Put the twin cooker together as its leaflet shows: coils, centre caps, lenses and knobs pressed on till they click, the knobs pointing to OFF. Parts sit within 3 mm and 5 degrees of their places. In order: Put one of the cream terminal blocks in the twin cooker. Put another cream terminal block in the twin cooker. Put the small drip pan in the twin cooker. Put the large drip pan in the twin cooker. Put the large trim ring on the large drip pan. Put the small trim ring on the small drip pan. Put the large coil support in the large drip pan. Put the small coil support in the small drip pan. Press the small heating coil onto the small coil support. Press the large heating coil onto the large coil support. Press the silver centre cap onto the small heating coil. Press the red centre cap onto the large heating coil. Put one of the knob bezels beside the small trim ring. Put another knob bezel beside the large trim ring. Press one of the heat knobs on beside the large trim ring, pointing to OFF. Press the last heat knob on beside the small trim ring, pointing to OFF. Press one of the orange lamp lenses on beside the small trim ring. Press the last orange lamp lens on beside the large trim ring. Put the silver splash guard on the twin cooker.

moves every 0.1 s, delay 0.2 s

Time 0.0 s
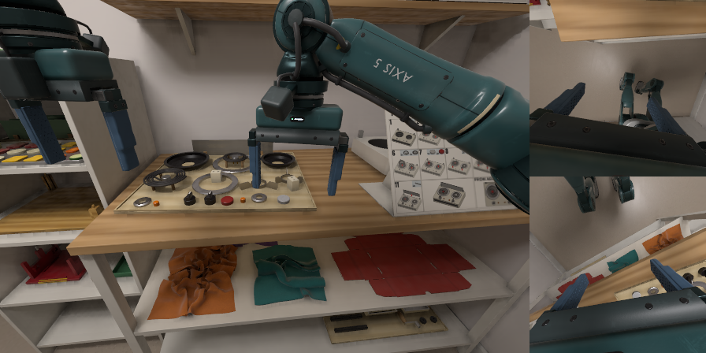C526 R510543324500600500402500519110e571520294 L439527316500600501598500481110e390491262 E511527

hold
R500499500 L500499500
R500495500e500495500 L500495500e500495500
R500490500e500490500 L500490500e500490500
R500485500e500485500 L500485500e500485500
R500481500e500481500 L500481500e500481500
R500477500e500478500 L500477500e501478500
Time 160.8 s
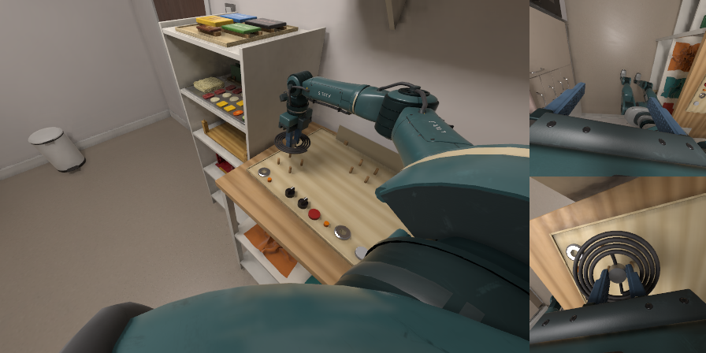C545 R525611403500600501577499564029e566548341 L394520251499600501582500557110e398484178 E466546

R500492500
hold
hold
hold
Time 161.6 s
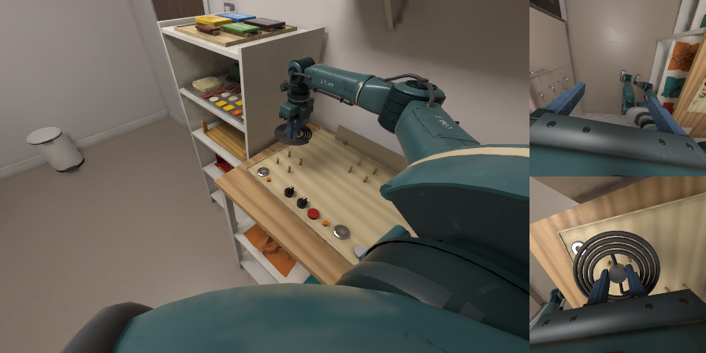C545 R525606403501600500577499564029e567546340 L394520251500600500582500557110e399484177 E466546

R504498498 B451489455
B455490458
B465492467
B481496482
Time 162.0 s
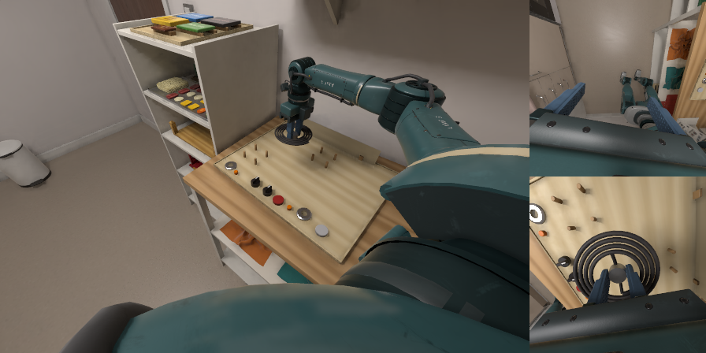C545 R525606403499600500577500564029e565547341 L394520251499600501582501557110e397484178 E466546

B491497491
B485493485
B471487470
B458482458
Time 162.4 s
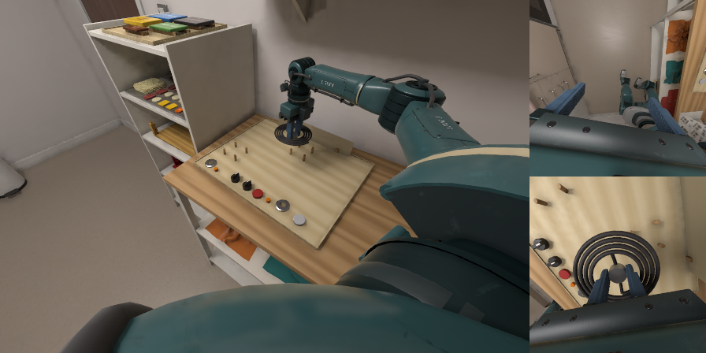C545 R525606403500600500577500564029e567546340 L394521251500600500582500557110e400484177 E466546

B453480454
B456482458
B468487469
B484493484
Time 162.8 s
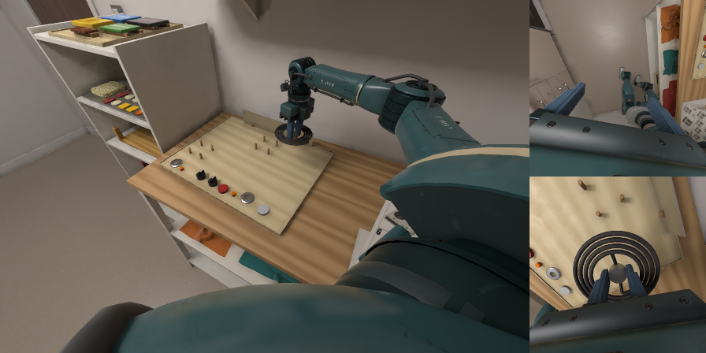C545 R524606403499600500577500564029e562547343 L394520251499600501582501557110e396484178 E466546

B492495491
B487491485
B474483472
B463476461
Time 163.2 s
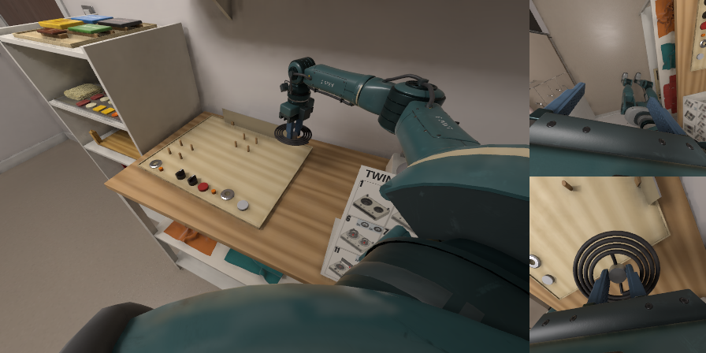C545 R525606403501600500577500564029e565546341 L394521251500600500582500557110e399484177 E466546

B459474457
B462475459
B470480468
B483488481
